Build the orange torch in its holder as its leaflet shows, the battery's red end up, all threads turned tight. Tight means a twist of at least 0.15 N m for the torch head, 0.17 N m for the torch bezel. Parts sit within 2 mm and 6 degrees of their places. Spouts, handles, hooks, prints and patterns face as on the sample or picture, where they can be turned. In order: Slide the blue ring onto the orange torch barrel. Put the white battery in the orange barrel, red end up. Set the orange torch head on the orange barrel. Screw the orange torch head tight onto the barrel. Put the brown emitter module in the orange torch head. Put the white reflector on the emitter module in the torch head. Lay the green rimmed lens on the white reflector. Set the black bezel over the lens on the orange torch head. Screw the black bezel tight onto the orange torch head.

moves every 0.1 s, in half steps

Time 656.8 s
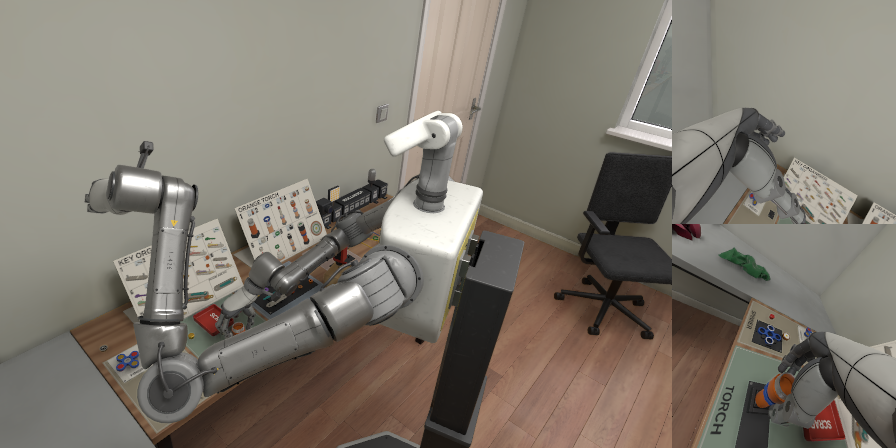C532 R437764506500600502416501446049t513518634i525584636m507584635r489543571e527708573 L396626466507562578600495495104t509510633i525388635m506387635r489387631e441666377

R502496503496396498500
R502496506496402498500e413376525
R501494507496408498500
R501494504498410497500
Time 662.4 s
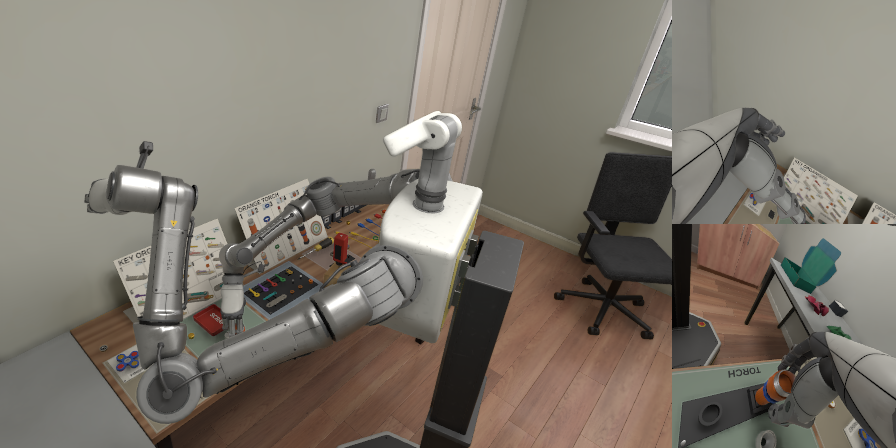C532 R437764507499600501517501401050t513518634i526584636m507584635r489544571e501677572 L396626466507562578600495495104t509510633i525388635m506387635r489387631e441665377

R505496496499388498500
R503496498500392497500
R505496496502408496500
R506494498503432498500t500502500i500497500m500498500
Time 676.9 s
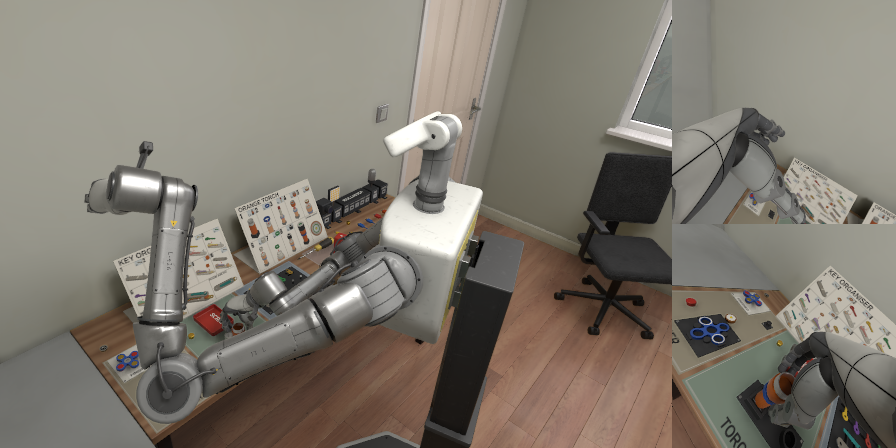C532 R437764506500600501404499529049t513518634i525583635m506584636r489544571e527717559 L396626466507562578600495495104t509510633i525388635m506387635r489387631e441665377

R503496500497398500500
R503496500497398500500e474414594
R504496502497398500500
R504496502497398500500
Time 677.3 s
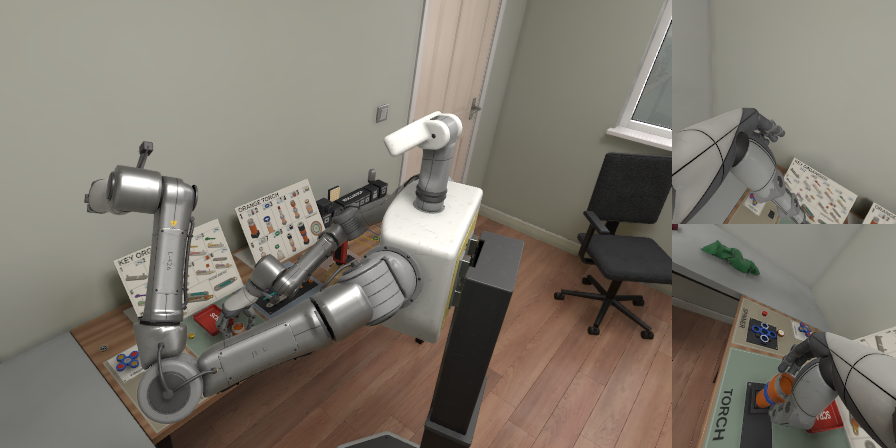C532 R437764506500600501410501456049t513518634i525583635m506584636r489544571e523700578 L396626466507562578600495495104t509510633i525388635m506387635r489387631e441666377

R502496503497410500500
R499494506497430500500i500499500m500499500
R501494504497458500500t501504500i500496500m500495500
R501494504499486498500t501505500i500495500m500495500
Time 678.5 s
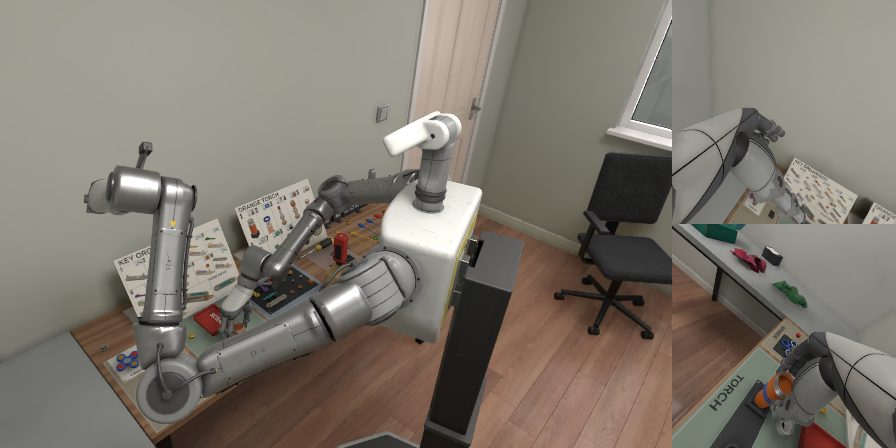C532 R437764506500600500437500422034t514525634i525575635m506575635r489544569e512682583 L395626465507562578600495495104t509510633i525388635m506387635r489387631e441666377

R504498499500554500500t501520495i499491498m500490497r500500497
R504498499501560502500t501522494i499489497m500489496r500500497
R503498500501562502500t502523493m500488496r500500497e541576468
R502498499501564502500t502523493r500501497
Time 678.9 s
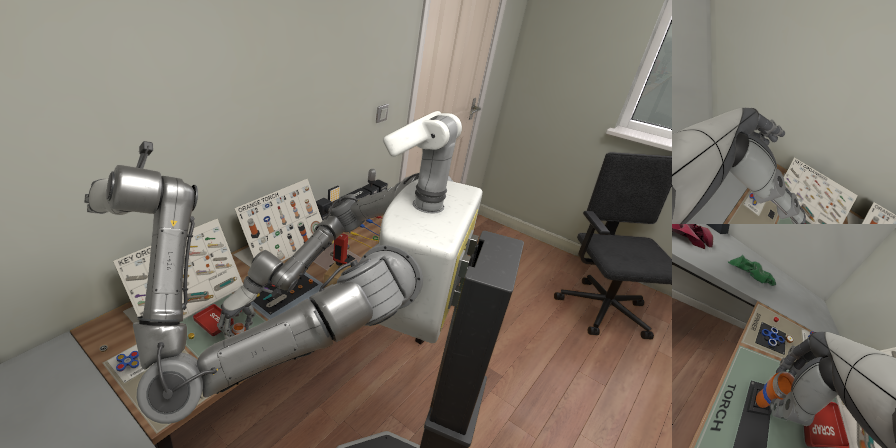C532 R437764506501600500411501454033t514525634i526574635m507575635r489544565e522699579 L396626466507562578600495495104t509510633i525388635m506387635r489387631e441665377

R502498499501564502500t502523493i498489497r500501497
R502498499501564502500t502523494r500501497
R503498500501562502500t502523494e508548445
R504498499501562502500t502523493r500501498
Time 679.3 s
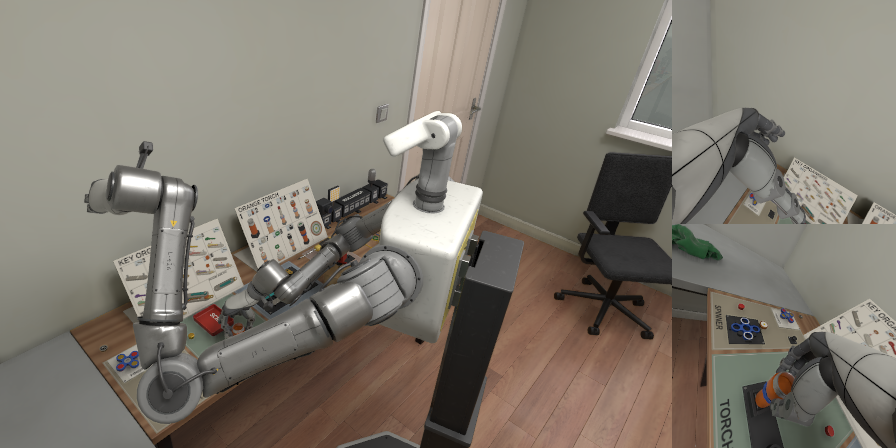C532 R437764506500600500400500499033t514525634i526574635m507575635r489545562e527711569 L396626466507562578600495495104t509510633i525388635m506387635r489387631e441666377

R502498499501564502500t502523493
R502498499502564499500t502523493r499501499e492530428
R503496498502562499500t502523493
R502496499501550502500t502523493
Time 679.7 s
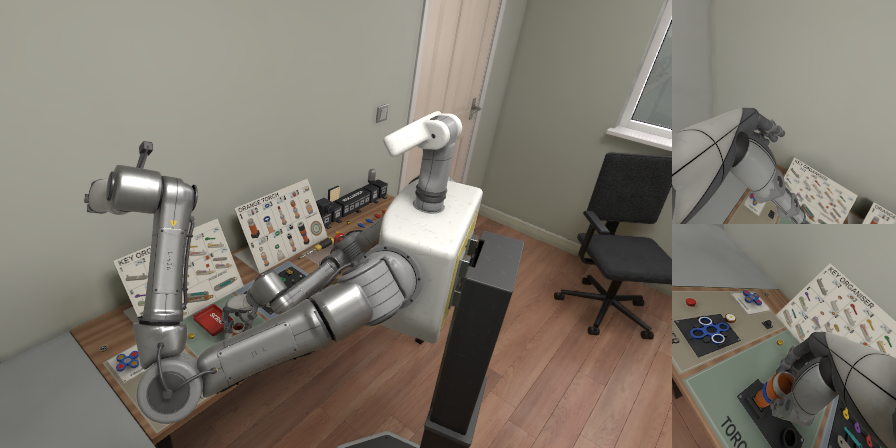C532 R437764506501600499410501543033t515526633i526575635m507575635r489546560e527718555 L396626466507562578600495495104t509510633i525388635m506387635r489387631e441665377

R503496500501536502500t502523494
R503498500502526499500t502523494
R503498500502522499500t502522494
R503496500500520500500t502521495m499489497
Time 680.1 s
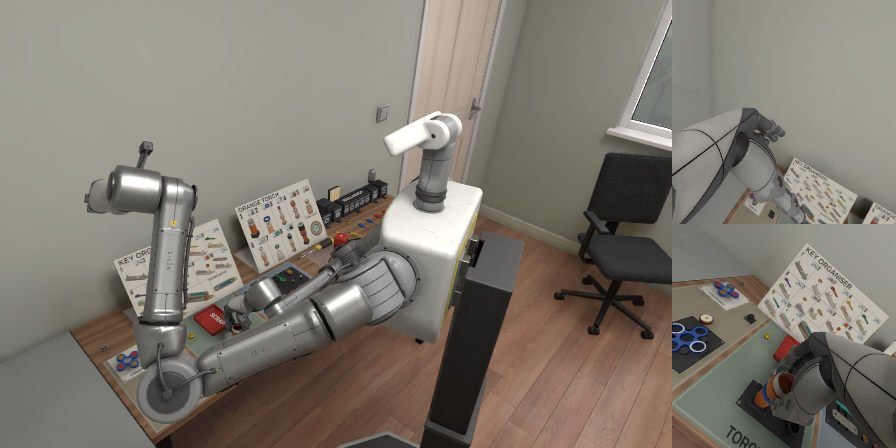C532 R437764506500600500421500562033t514525633i526574635m507575635r488546560e526721547 L396626466507562578600495495104t509510633i525388635m506387635r489387631e441665377

R503496500500520500500t502523493
R502496499500518500500t501519495i498491498m500491497e488498481
R503496500500514500500t501516497i498492499m500492498
R503496500500512500500t501515497
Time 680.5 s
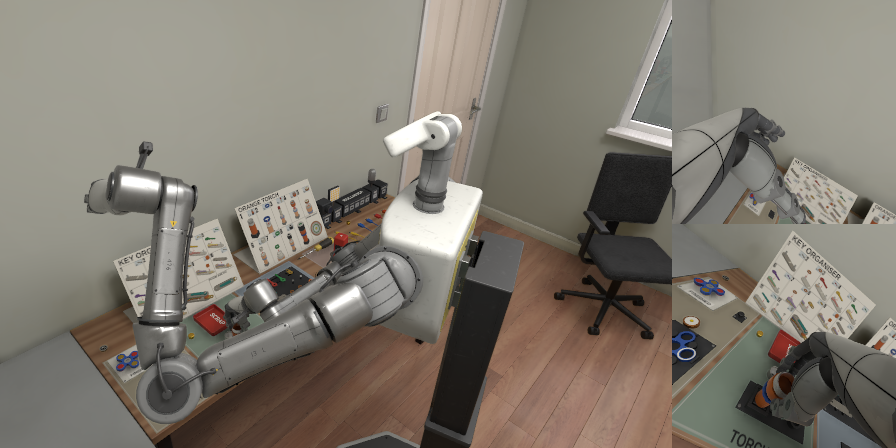C532 R437764506500600500429500570033t514525634i526575635m506575635r488546560e525721543 L396626465507562578600495495104t509510633i525388635m506387635r489387631e441666377

R503498500500512500500t501518496i499491498
R503498500500498500500t501520495i499490497m500490497
R503498500500494500500t501520495
Rt501520495
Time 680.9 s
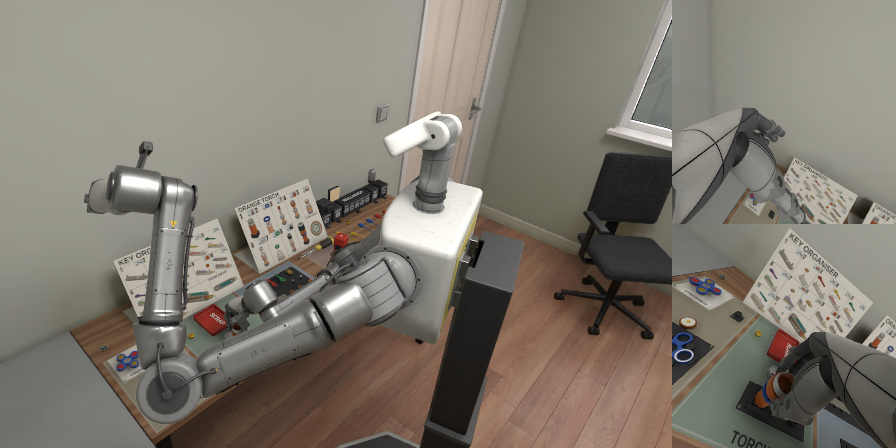C532 R437764506500600500431500572033t514525634i526575635m506575635r488546560e525721543 L396626466507562578600495495104t509510633i525388635m506387635r489387631e441665377

Rt501520495
Rt501520495
Rt501518495i498491498m500491497
R503496500500506500500t501519495
R503496500498512501500t501520495i498490498m500490497
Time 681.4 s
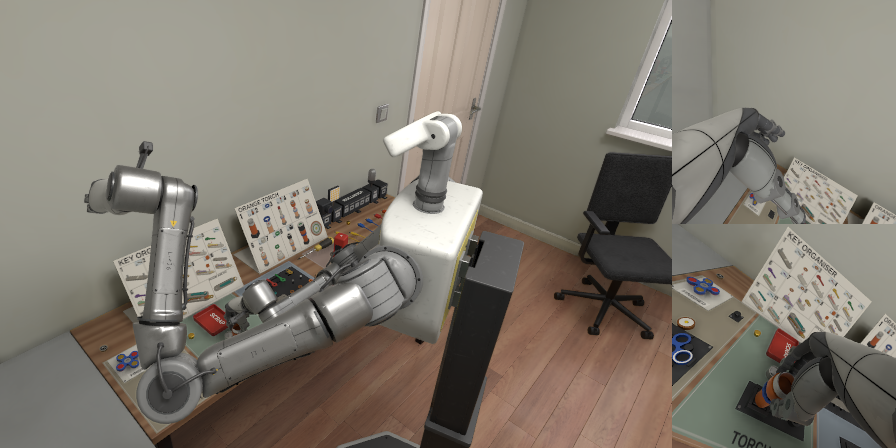C532 R437764506500600500433500574033t514525634i525575635m506575635r488546560e524721542 L396626466507562578600495495104t509510633i525388635m506387635r489387631e441666377

R503496500498514501500t501521494i499489497
R503496500500514500500t502525493i498488497m500488496
R503496500500516500500t502528491i498486496m500486495
R503496500500516500500t502529491
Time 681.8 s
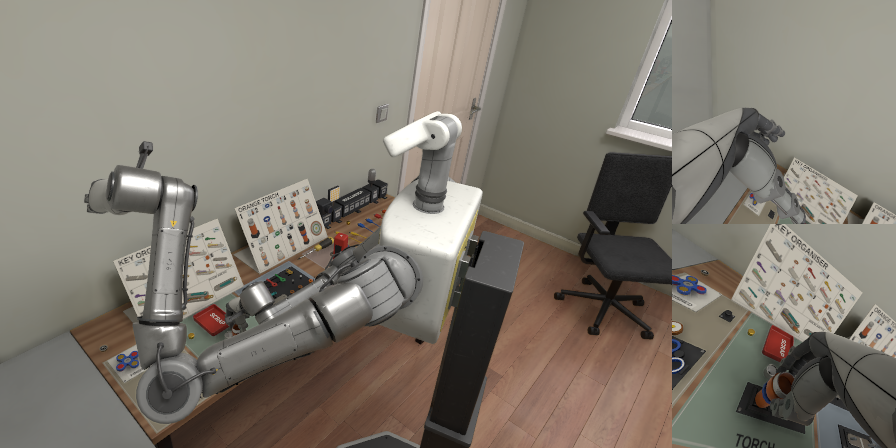C532 R437764506500600500441500581033t514526634i526574635m507575635r488546560e524722538 L396626466507562578600495495104t509510633i525388635m506387635r489387631e441666377

R503496500500516500500t502529491
R503496500500516500500t502529491i498486496
R503496500500516500500t502529491
R503496500500516500500t502529491
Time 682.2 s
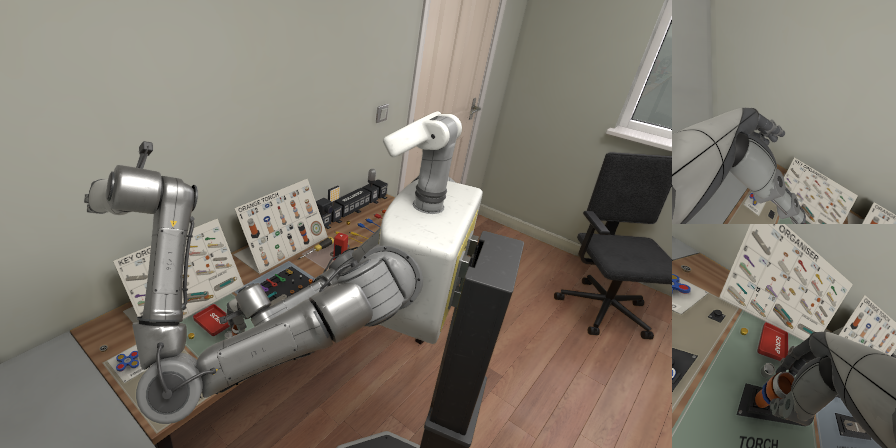C532 R437764506500600500451500587033t514526634i526574635m507575635r488546560e523722534 L396626466507562578600495495104t509510633i525388635m506387635r489387631e441665377

R503496500500516500500t502529491e486492488
R503496500500516500500t502529491
Rt502529491e486490495
R503496500500504500500t502529491
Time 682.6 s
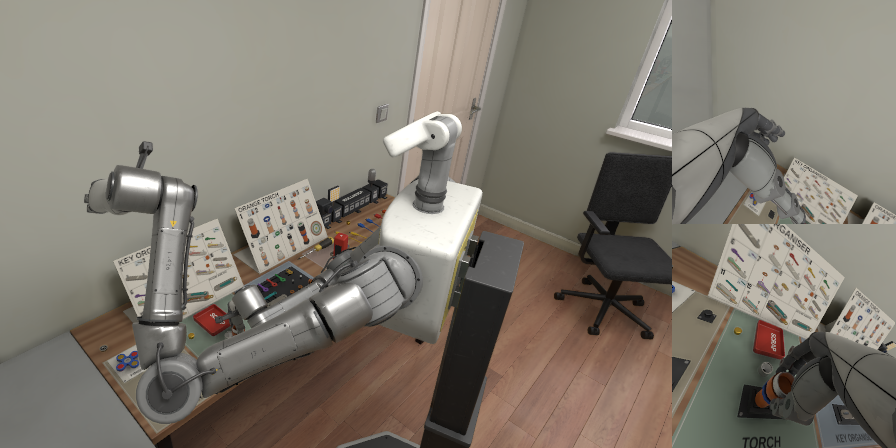C532 R437764506500600500458500591033t514526634i526574635m507575635r488546560e521721533 L395626466507562578600495495104t509510633i525388635m506387635r489387631e441665377

Rt502529491
Rt502529491
Rt502529491
Rt503529491
Rt503529491
R503494500t503529491
Rt503529491
Rt503529491
Rt503529491
Rt503529491
Rt501518495i498491498m499491497
Rt500503500i500499500m500498500
Rt500499500i500501500m500501500
hold
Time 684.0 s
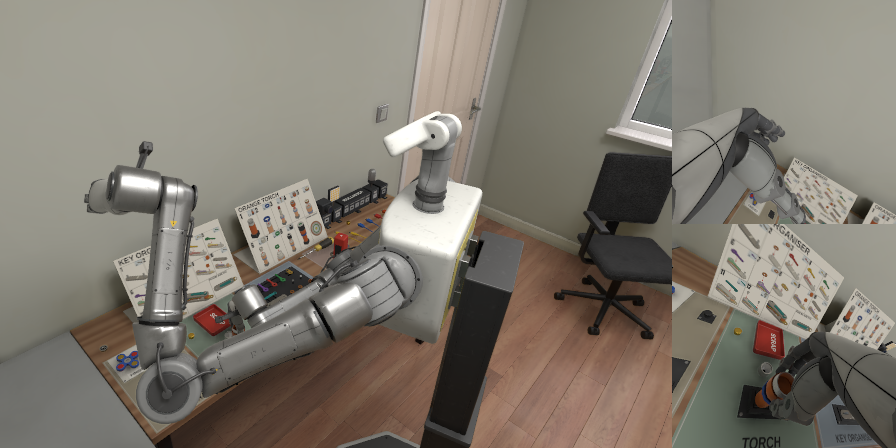C532 R437764506500600500458500591036t514524634i527575636m507576636r488546560e521720533 L396626466507562578600495495104t509510633i525388635m506387635r489387631e441665377

Ri500501500m500500499
Rt500500499m500500499
R501498502t499497500i500504500m500504500
Rt499493500i499508500m500508500r500498504
Rt499494500i499507500m500506500r501499506
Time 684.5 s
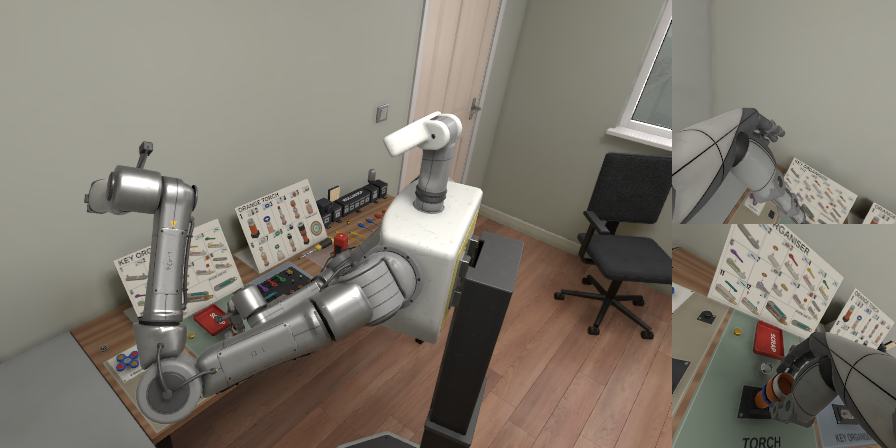C532 R437763506500600500458500591044t514520634i526581636m507581636r488546561e521720533 L396626466507562578600495495104t509510633i525388635m506387635r489387631e441665377

Rt500497500i499503500r501499506
Rr500499506
Rt500501500m500499500r500499505
hold
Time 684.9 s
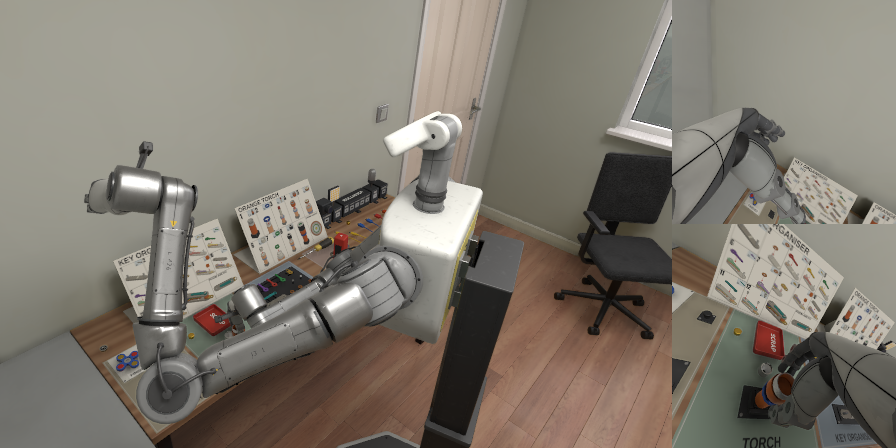C532 R437763506500600500459500591050t513517634i525584636m507584635r489544570e521720533 L396626466507562578600495495104t509510633i525388635m506387635r489387631e441665377

hold
Rr500500501
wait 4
R504500502
hold
hold
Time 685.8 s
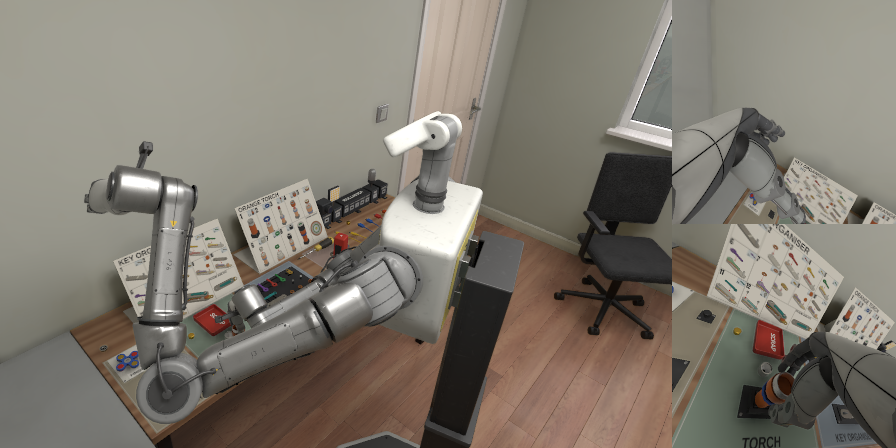C532 R437764506500600500459500591049t513518634i525584636m507583635r489544571e521720533 L396626466507562578600495495104t509510633i525388635m506387635r489387631e441665377

hold
R503498500500476500500
R502498499500450500500
R502500503500426500500e515492590
